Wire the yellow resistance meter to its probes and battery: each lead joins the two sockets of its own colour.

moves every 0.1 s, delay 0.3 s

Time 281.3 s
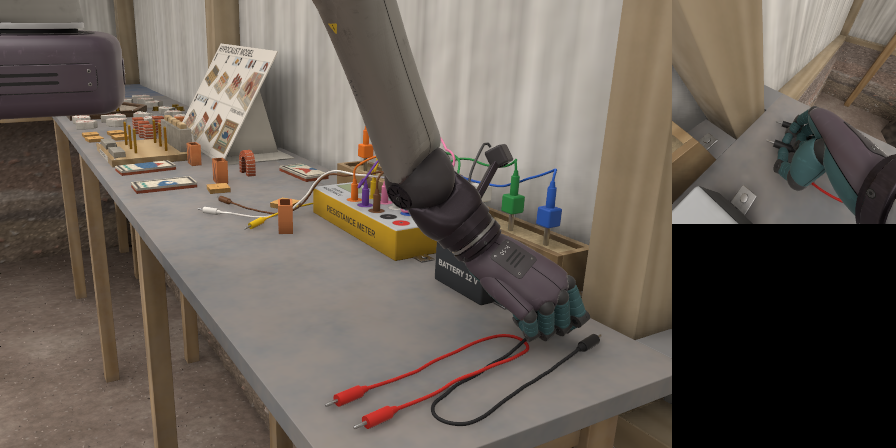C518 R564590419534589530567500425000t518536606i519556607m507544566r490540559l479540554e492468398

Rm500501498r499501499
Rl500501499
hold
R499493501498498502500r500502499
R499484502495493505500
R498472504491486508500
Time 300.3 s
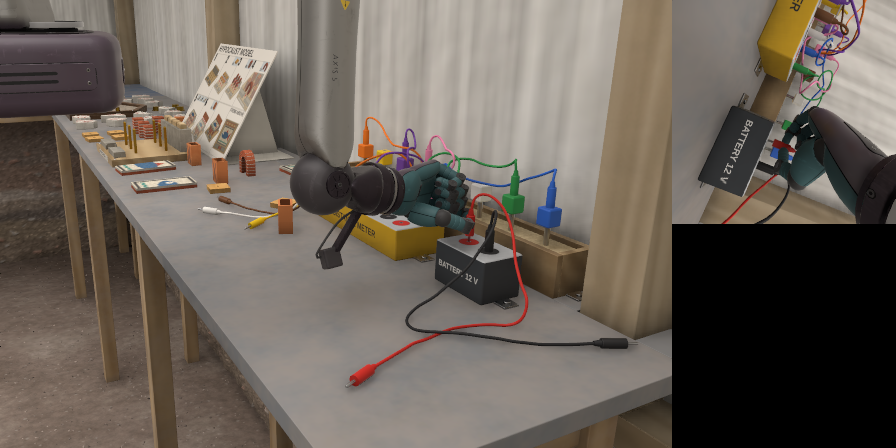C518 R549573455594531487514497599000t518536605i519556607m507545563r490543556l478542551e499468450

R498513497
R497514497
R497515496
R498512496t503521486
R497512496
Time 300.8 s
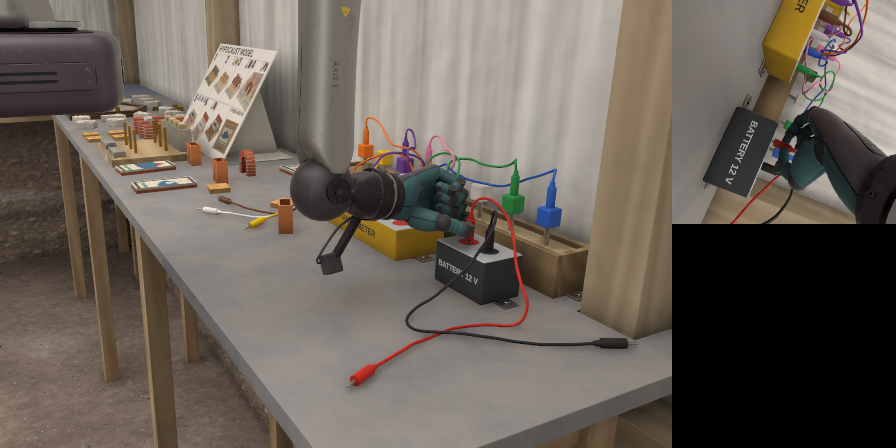C518 R549575455594530488514497599000t517537605i519557608m507545563r490543556l478542551e500471450

R498508498
R499501500
R499499501
R499499501
hold
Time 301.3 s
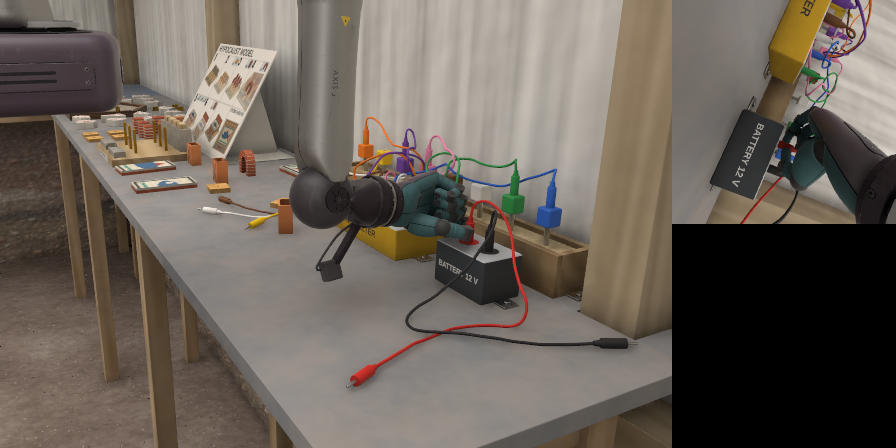C518 R549576455595530488514497599000t514537605i518557608m507545563r490543556l478542551e500472450

hold
Rt503515491i503484490
R496499501t501505498i501495498
R488493502500500501500t500499500i500501500
R479485503500500504500t500497500i499503500
R474470502501503512500t500495499i499506499
R475457500502508520500t501494501i499507499m500499505r500498503l500499501
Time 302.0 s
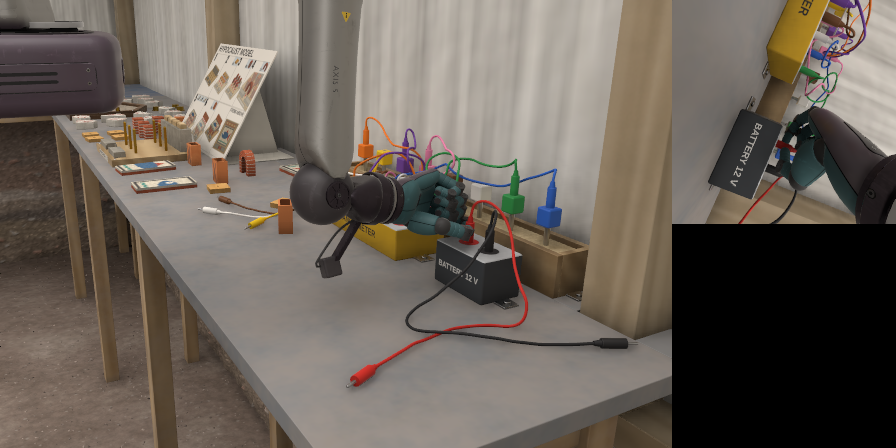C518 R548576455594531487514497599000t515536606i519557608m507545563r490543556l478542551e500471451

R482453493504517523500i499505500m500499506r500498507l500498505
R487457487506524523500i500502500m500500506r500499505l500499504
R493466483508530521500t501499500m499500506r500500503l501498504
R498473482509533519500m499499505r500500502l501498503
R502478481510534517500l501499503
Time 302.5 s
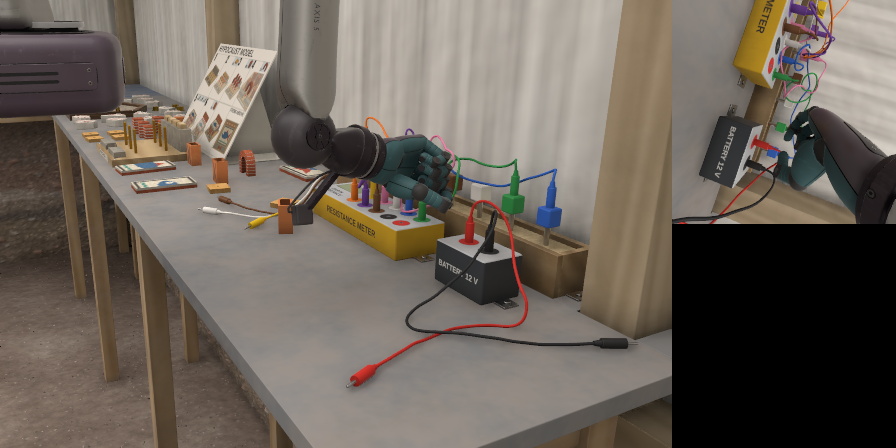C518 R539561454581553476529499596010t516530606i518565608m507544569r490541561l478540555e490445452

R505481481511535515500r500500502
R506484480513535513500m500500501r500500502
R508486480514535512500l500500501
R510488479516534511500r500500502
R511489479517534509500r500499501
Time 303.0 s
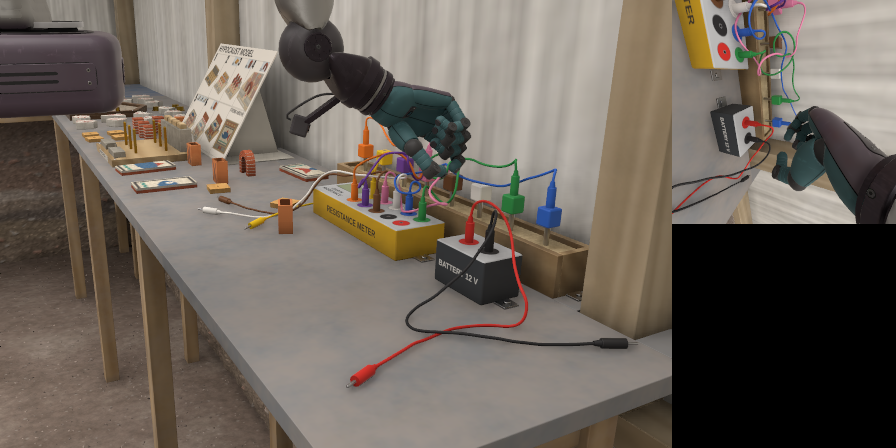C518 R539554446551573455567499574010t517529606i518565608m506543573r490541564l479539558e477427451

R513491478518534508500
R514493477519533507500
R516494476520533505500
R517496475520533503500
R518498475521532501500
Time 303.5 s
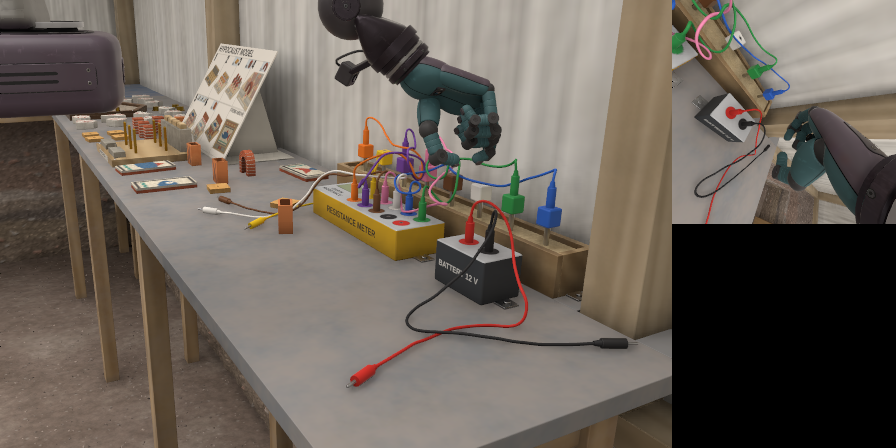C518 R543550436514590459596498529010t517529606i518565608m506543574r490540566l479538559e472423452

R519500475521532499500
R520503473522532497500
R521505473521532495500
R522509473521532493500
R523513474520532491500
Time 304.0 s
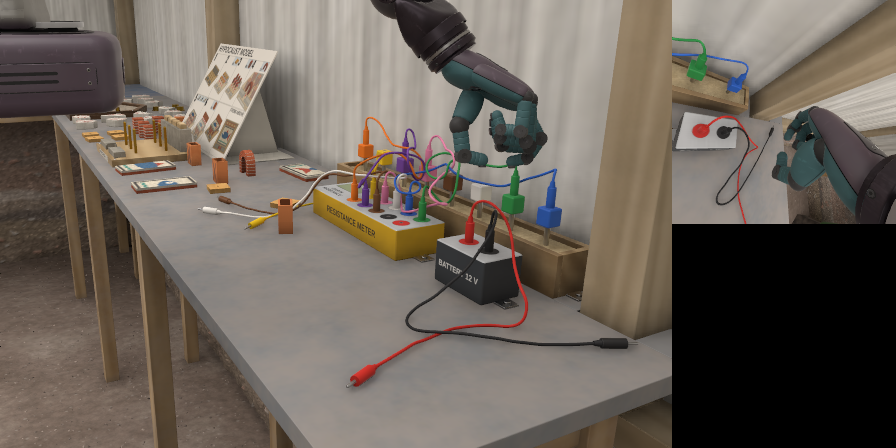C518 R549549428499598483599499486010t517529606i518565608m506543574r490540566l479538559e476425451

R524519474519532489500
R525527474517533488500e524526459
R526540475516533486500e528537451
R526554476515533485500e532551449
R526568480513530484500e534568450
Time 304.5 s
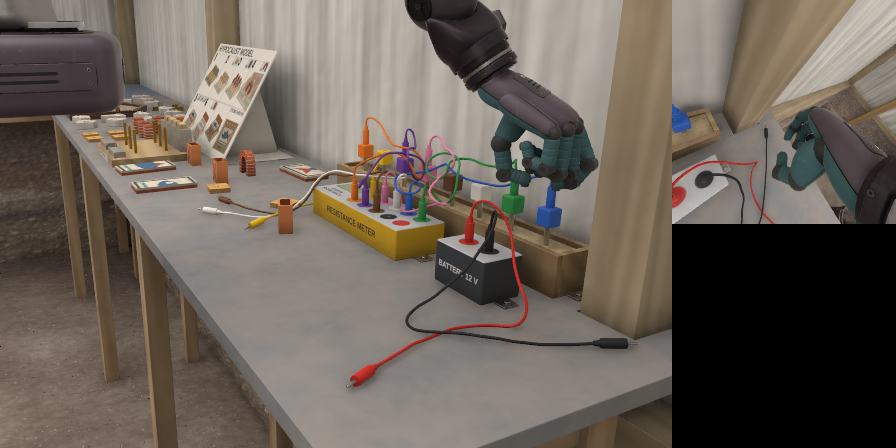C518 R559555419509599511582499443010t517529606i518565608m506543574r490540566l479538559e484433440

R523575484512527484500e531578456
R516568489509521485500e523572465
R509553493506516487500e515559476
R503531497
R500515499502504496500
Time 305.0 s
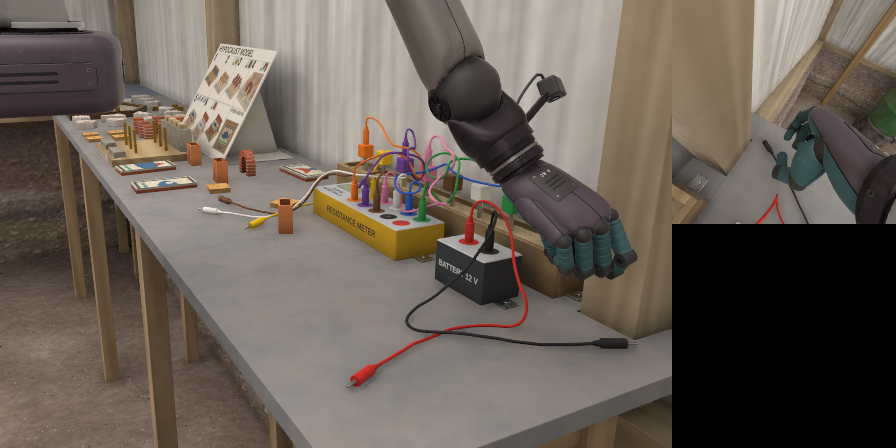C518 R572582410538590521548500412010t517529606i518565608m506543574r490540566l479538559e497458421

hold
hold
hold
hold
hold
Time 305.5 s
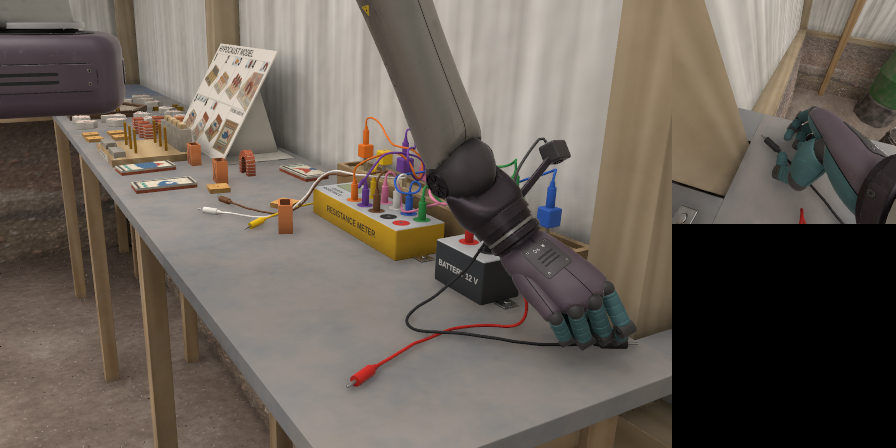C518 R574590409546587521541500409010t517529606i518565608m506543574r490540566l479538559e499468418

R499498501
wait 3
R505503501499501500500
R511507502
R514513503499501501500
R513515504499501501500
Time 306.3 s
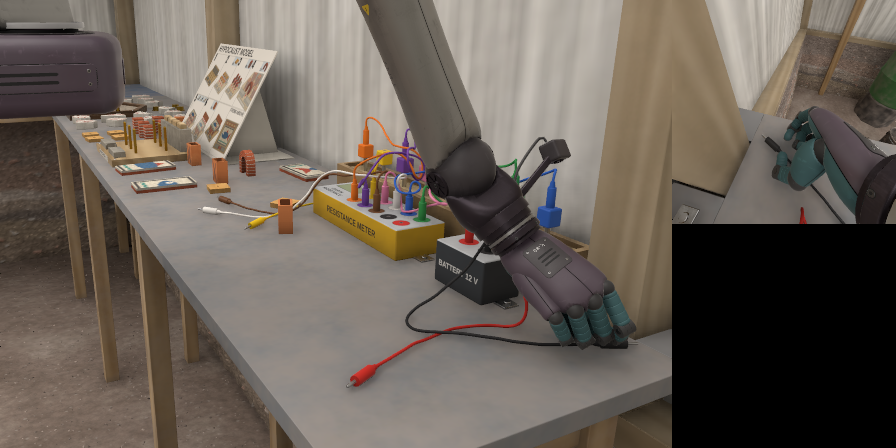C518 R574590409546587520540500408010t517529606i518565608m506543574r490540566l479538559e499468418

R507511504
R502506505
R497501509500501500500
R495500512
R494499515
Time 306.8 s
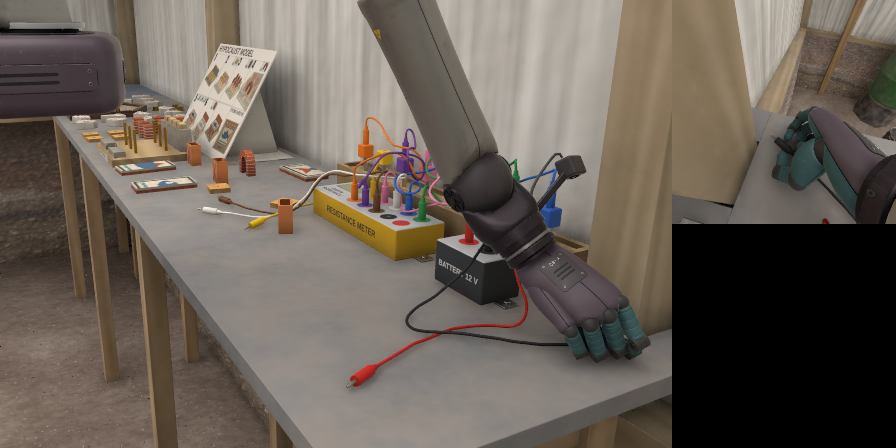C518 R579595411545587519539499408010t517529606i518565608m506543574r490540566l479538559e501474422

R494499515
R494499512
R496499508
hold
hold
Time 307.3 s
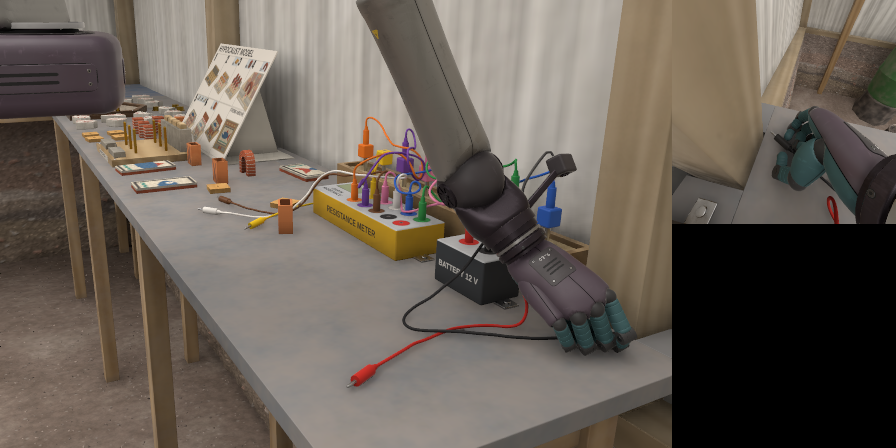C518 R577595416545587519539500408010t517529606i518565608m506543574r490540566l479538559e501473425

hold
R501500499t500505500i500495500
R503500498
R503501498i500495500
R501499498i501495500
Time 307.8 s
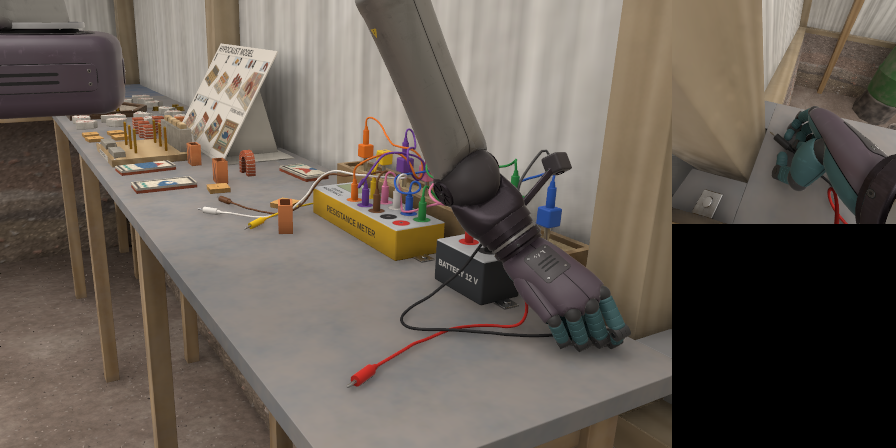C518 R577595417545587519539500408008t517530606i518564608m506543574r490540566l479538559e501473426

R495497497i500495500
R489495495t500498500i500499499
R483495492t501501498i501498497m500500498r500501498l500501499
R480497489t501504497i501496496m500500497r500500497l501500497
R479500489t501507497i501493497m500500497l501501497
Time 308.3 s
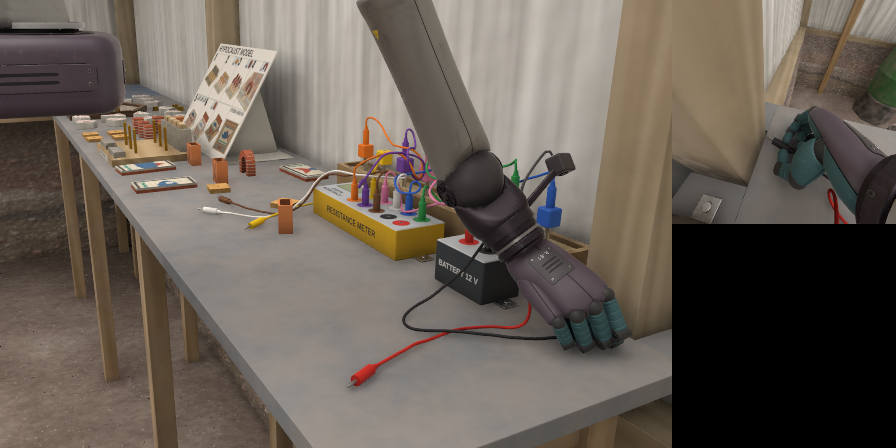C518 R576595416545587519539500408003t517533606i518558608m506543574r490540566l479539559e501473425

R481503491t501507498i501493498m500500497r500500497
R487503494t500502503i500499503m500500503r500500503l500500503
Rt499500503i499499503
Rt499501502i500498502
Rt499503501i500496500
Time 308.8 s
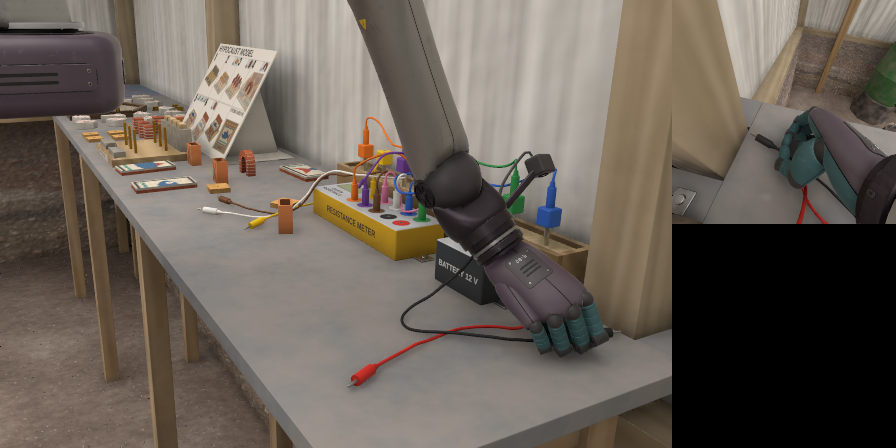C518 R569595412545587519539500408000t518539604i520552605m506543570r491540563l479539557e500470421

R499499500t499504501i501495499
hold
Rt499505500
hold
Rt499506499
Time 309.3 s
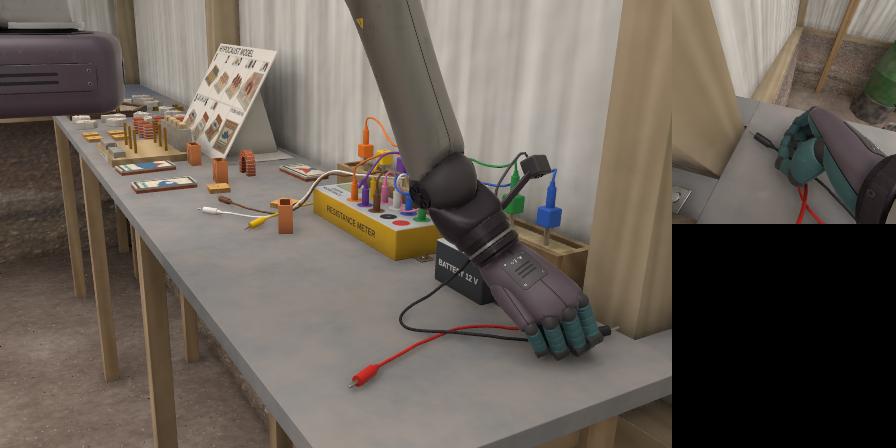C518 R569595412545587519539500408000t518540607i519551609m506543574r491540566l479539559e500470420

hold
Rt500504497i501496497
Rt500507495i501492495m500500498r500500498l500501498
Rt501511492i502489492m500500497r500500497l500500497
Rm500500497l501500497
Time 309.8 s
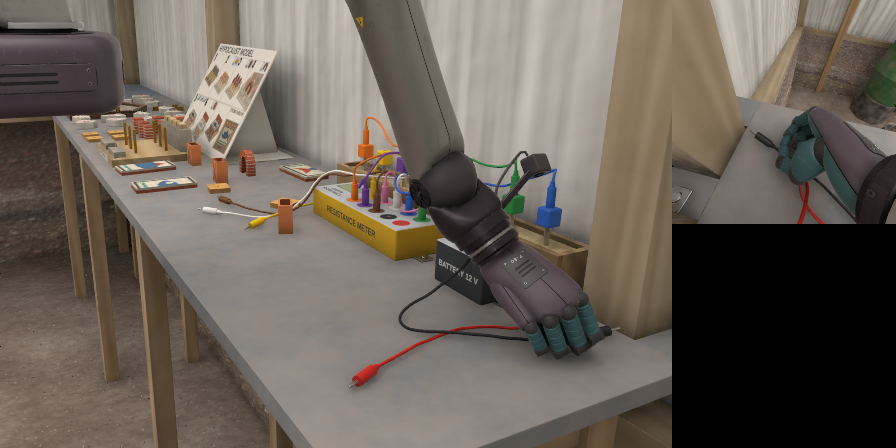C518 R569595412545587519539500408000t518541608i520552609m506543574r491540566l479539559e500470421

Rt501511493m500500497r500500497l501500498
Rm500500497r500500497l501501498
Rm500500497l500500498
Rm500500497r499500497l500500498
Rm500500497l500500498
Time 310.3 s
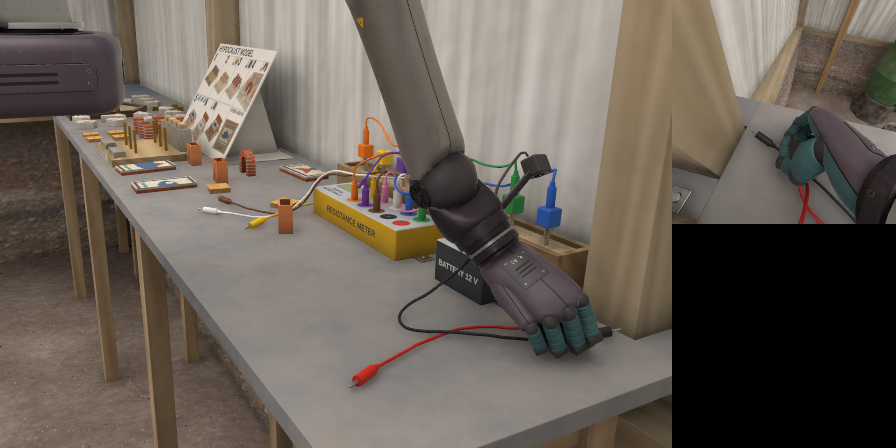C518 R569595412545587519539500408000t518541607i519551608m506543568r491540561l479540555e500470421

Rm500500497r500501497l500501498
Rm500500497l500501498
Rm500501498r500501498
Rm500501498r499501498l500501499
Rm500501499l500501499
Rm500501499r500501499
Rr500502499
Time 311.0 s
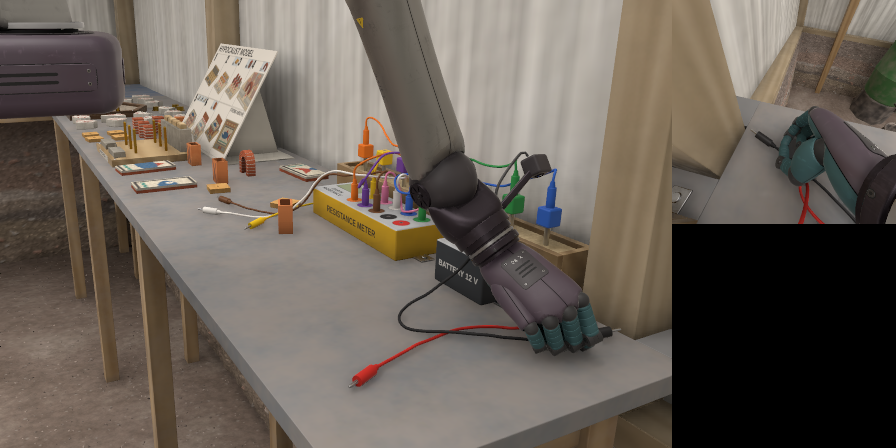C518 R569595412545587519539500408000t518541607i519551608m506545563r490542556l478542551e500470421

hold
hold
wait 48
R499498499t501510494i502492494m500500501r500500501
R499495500t500502497i500500497m500500503r500498503l500500502
R501491500500501500500t500492499i499509499m500497507r500499505l501497505
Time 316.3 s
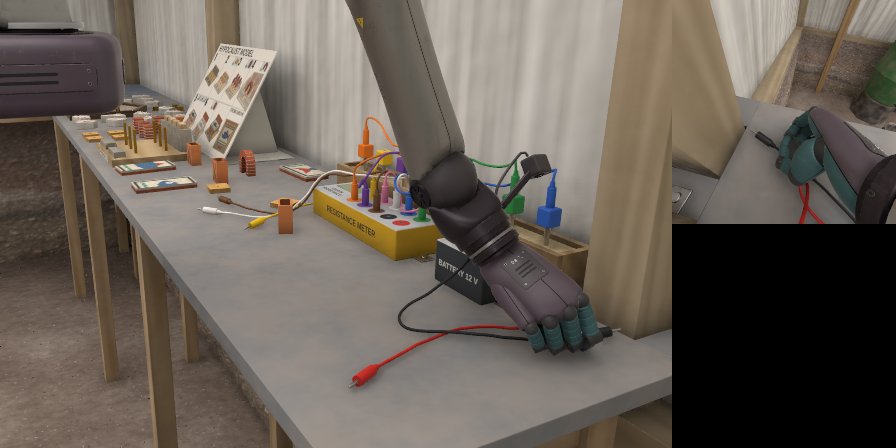C518 R569595412545587519539500408000t518541607i519551608m506545563r490543556l478542551e500470421

R503488502500503499500t500488501i499513500m500498509r500498505l501498507
R507490504500506499500t500489502r500499504
R511494506500510499500t500494501i499506501m500501504r500500502l500500504
R514497507501512499500t500498499m500501503r500500502
R514499508501512499500r500500502
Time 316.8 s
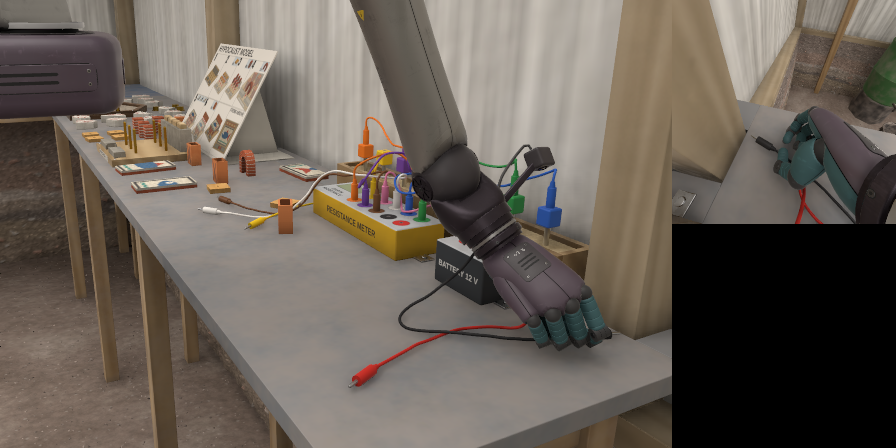C518 R570592412546587517536500407006t518531607i518563607m506543572r490541562l479539557e499468422

R509500506r500500502
R504499503500505500500r500500502
hold
hold
hold
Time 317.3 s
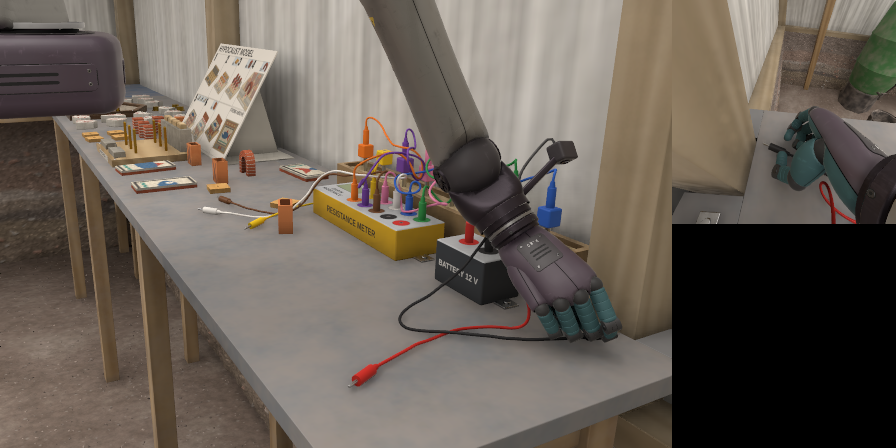C518 R575591414549587512523500403010t518530606i518565608m506544574r490541565l478539560e501470427

hold
R501505501
R503510502
R503513503
R502512502
R500508501
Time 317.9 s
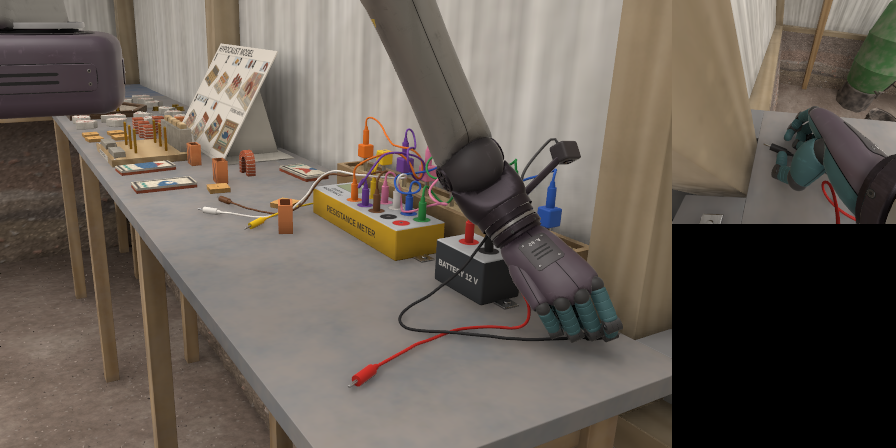C518 R576593415549587511522500403010t518530606i518565608m506544574r490541566l479539560e501472427

hold
R499502500
hold
hold
Rt500500501
